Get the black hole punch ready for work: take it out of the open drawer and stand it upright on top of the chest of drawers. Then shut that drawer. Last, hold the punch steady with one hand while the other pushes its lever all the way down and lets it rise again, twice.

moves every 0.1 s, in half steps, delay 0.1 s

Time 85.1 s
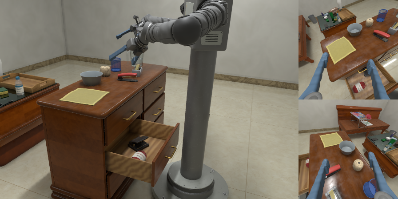C522 R453572704434551445427474564124e578545756 L463576580443565550579527555124e530522470

hold
L501514504
L505534509501498497500
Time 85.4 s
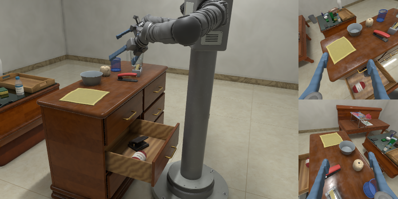C522 R453572704434551445427474564124e578545756 L463576580443565550579527555124e530522470

L512568515502498493500
L519600523503496490500
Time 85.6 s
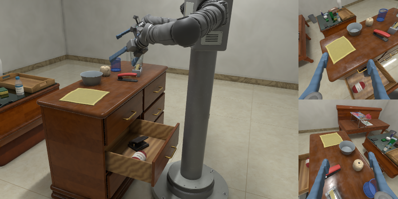C522 R453572704434551445427474564124e578545756 L463579580443565550579527555124e529523470

L527626528502494489500
L533640533502494489500
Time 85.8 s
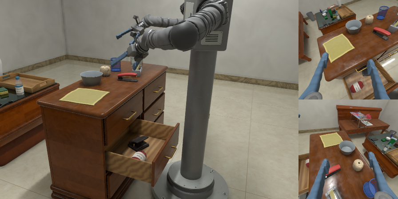C522 R453572704434551445427474564124e578545756 L465590583445567550579523557124e527530472

L541642532503492490500
L547642530503492490500
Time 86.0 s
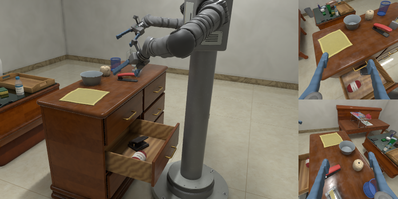C522 R453572704434551445427474564124e578545756 L467598584445568549579521558124e526533474

L555640529501490491500
L560638529500488494500
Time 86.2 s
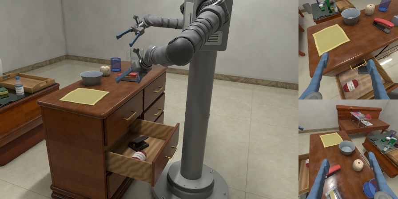C522 R453572704434551445427474564124e578545756 L470609587446569549578519560124e526541476

L566636529498486494500
L570634528496486495500
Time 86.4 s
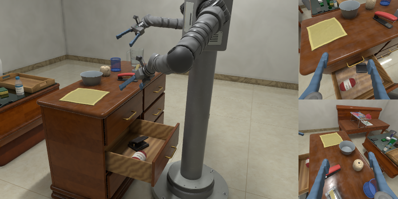C522 R453572704434551445427474564124e578545756 L475620589446570547576517562124e527549479

L570634528496486495500
L567636531496486495500
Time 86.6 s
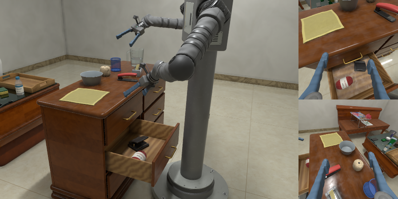C522 R453572704434551445427474564124e578545756 L480631591445571544574517565124e529558483

L561638533497486497500
L556640537494486496500
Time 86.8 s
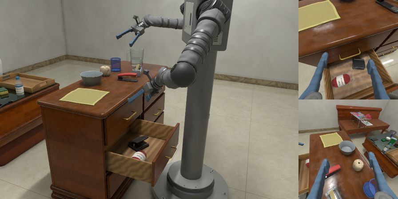C522 R453572704434551445427474564124e578545756 L485641594444572542572517567124e532566487

L548640538494486496500
L543642542494488494500
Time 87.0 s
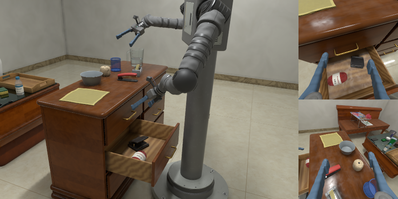C522 R453572704434551445427474564124e578545756 L489652596444573538569517570124e535573492

L535642543494488494500
L531642544494488494500
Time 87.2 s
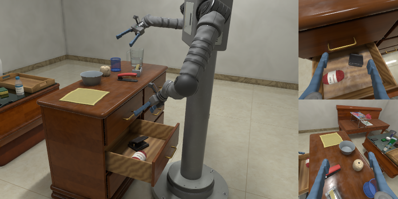C522 R453572704434551445427474564124e578545756 L493663600443574535567517572124e538580499

L527642545494488494500
L525644546494488494500
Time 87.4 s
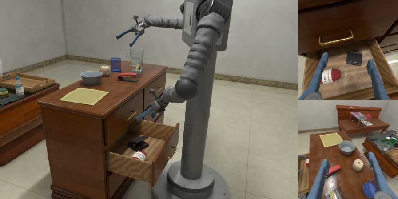C522 R453572704434551445427474564124e578545756 L495675603443576532565517574124e540586506

L516642545494490494500
L504640545494490496500
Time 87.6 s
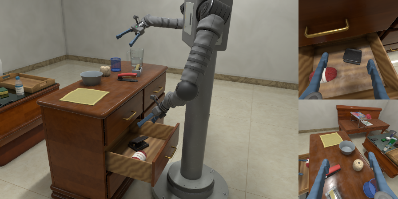C522 R453572704434551445427474564124e578545756 L496686607443577529563518576124e542592514

L486622539
L475596530497496497500
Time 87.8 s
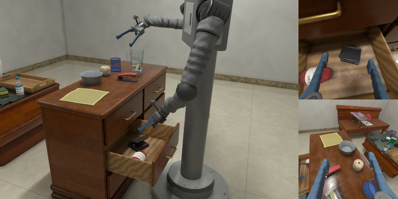C522 R453572704434551445427474564124e578545756 L497697611443578527561518577124e543596524

L473564518
hold
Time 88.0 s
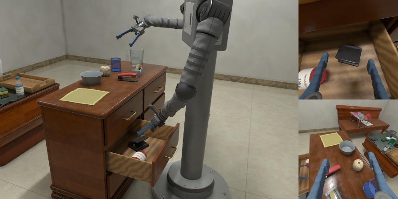C522 R453572704434551445427474564124e578545756 L495705613443578525560518578124e544599533

hold
hold
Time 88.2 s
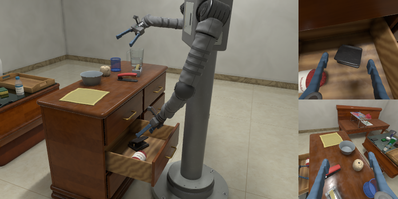C522 R453572704434551445427474564124e578545756 L493707614444579525560518578124e543599537

hold
hold
L489516504
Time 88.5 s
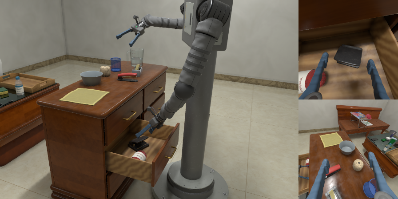C522 R453572704434551445427474564124e578545756 L493707614444579525560518578124e542599538

L476532511500498500500
L463550516
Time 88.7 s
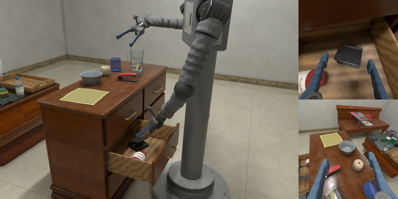C522 R453572704434551445427474564124e578545756 L493708614444579525560518578124e542599538

L456558520
L457556518
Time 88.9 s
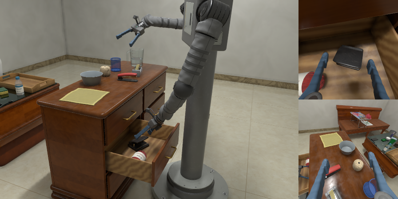C522 R453572704434551445427474564124e578545756 L490711615444579525560518578124e542599543

L463548516
L476532511
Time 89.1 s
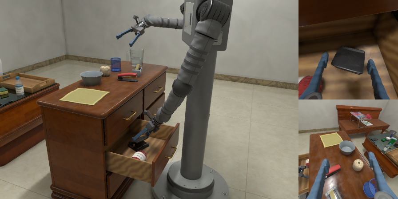C522 R453572704434551445427474564124e578545756 L486716617444579525560518578124e541600551

hold
hold
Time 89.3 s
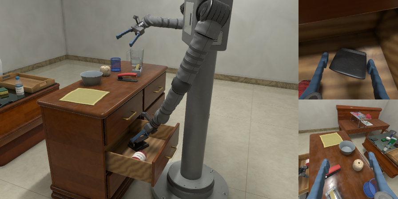C522 R453572704434551445427474564124e578545756 L484719618444579525560518578124e541599558

L500502500500500500460
L500502500500500500460
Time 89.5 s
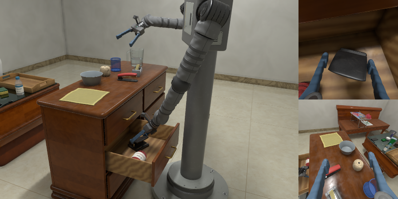C522 R453572704434551445427474564124e578545756 L483720618444579525560518578124e541599560

L500500500500500500460
L500500500500500500460
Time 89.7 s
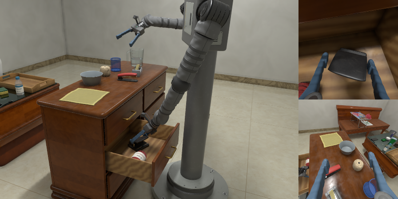C522 R453572704434551445427474564124e578545756 L483720618444579525560518578120e541599560

L501502496500500500490
L502504495500498500490
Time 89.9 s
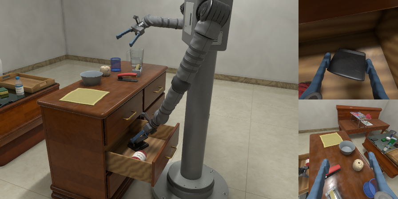C522 R453572704434551445427474564124e578545756 L483720618443579525560519578109e541599561

L501504496500498500490
L501502496502498499490
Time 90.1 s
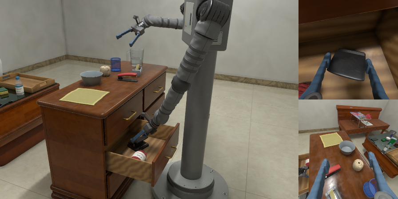C522 R453572704434551445427474564124e578545756 L483720618443579525560519578108e541599561

hold
hold
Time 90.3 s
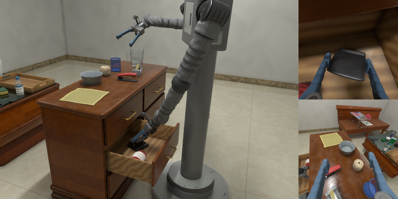C522 R453572704434551445427474564124e578545756 L483720619443578524560519578108e541599561

hold
hold
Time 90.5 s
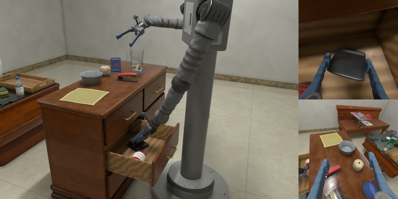C522 R453572704434551445427474564124e578545756 L483720618443578525560519578108e541599561

hold
L502484495
L504462494
